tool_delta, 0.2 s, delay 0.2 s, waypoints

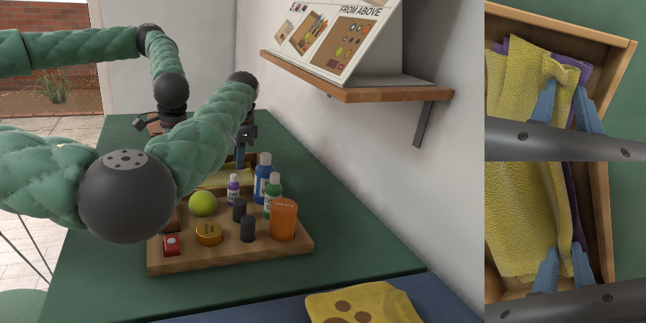R 7 414 837, -1 100 0, -26 0 97, 17. L -162 414 795, 0 100 0, -25 0 97, 25. Base. Camera 460, 2 44 90, 100 -4 0

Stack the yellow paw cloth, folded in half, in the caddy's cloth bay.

R500506488500499501509 L500505487500500500502 B500500500
